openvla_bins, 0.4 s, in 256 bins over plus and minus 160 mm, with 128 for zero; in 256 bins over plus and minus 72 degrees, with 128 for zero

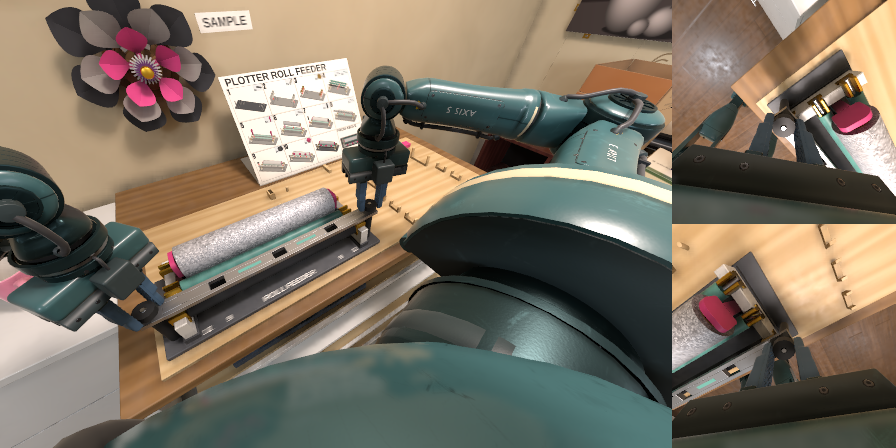R 70 -45 503, 0 71 71, 96 -21 20, 28. L -274 122 342, -1 71 70, 28 -67 68, 28. Base. Head -45 45. Camera 1295, 0 -71 -71

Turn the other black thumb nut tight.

128 128 128 128 188 190 1 128 128 128 128 188 188 1 128 128 128 128 128
